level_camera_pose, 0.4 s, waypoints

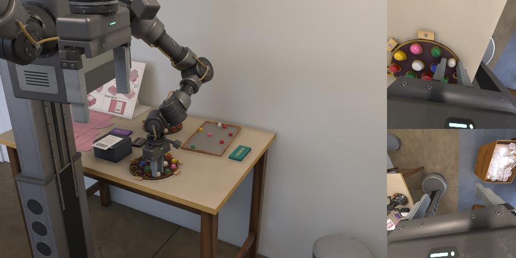R -129 187 510, 0 100 0, -30 0 -96, 110. L -136 753 1238, 0 100 0, -54 0 -84, 26. Base. Camera 779, 0 42 91, 100 0 0
R468547377500600500470500404110 L466688559500600500446500416026 B500500500

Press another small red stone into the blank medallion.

L467684560
